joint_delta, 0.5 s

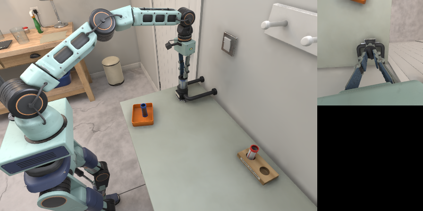R joints -28 65 -42 44 38 80 169, 687 159 167, -1 0 -100, -19 98 0, 23. Torso joints 441. Base. Camera 304 -581 697, 21 71 -67, 93 -36 -8

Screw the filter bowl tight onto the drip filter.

R427370481696478405425560 B500500500
